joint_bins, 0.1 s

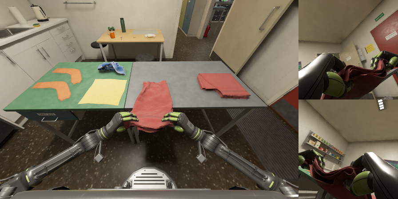R joints -5 52 -33 119 6 26 46, 356 -79 879, 38 84 -38, 37 24 90, 0, tips 15 42 123, 21 56 126, 4 55 125, -13 49 122, -28 51 109. L joints 0 54 -40 119 13 26 40, 355 70 880, 36 -85 -38, -37 25 -90, 2, tips 15 -39 123, 21 -56 125, 4 -56 125, -12 -51 122, -28 -52 109. Torso joints 361. Base. Head 0 48. Camera 99 0 1328, 67 0 -74, 0 -100 0

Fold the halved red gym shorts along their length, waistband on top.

128 128 128 128 128 128 128 0 128 128 128 128 128 128 128 128 128 128 128 128 128 128 128 128 128 128 128 128 128 128 1 128 128 128 128 128 128 128 128 128 128 128 128 128 128 128 128 128 128 128 128 128
